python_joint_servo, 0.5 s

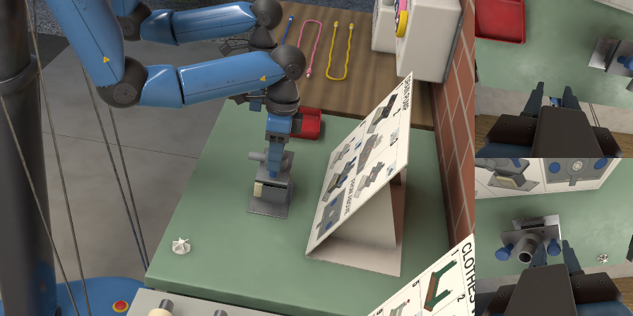R joints -25 17 84 0 -101 23, 496 -19 973, 0 0 -100, 5 -100 0, 33. L joints 0 -2 110 0 -108 0, 418 218 983, 0 0 -100, 0 -100 0, 40. Torso joints 845. Base. Camera 580 -1199 1717, -12 84 -53, 98 19 8
right.servo_j([-0.444, 0.297, 1.463, -0.005, -1.760, 0.394])
right.gripper.move(0.033)
left.servo_j([0.007, -0.035, 1.913, 0.000, -1.877, -0.007])
left.gripper.move(0.040)
torso.move(0.845)
base.move(0.000, 0.000, 0.000)

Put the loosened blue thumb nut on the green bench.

right.servo_j([-0.442, 0.296, 1.466, -0.002, -1.760, 1.582])
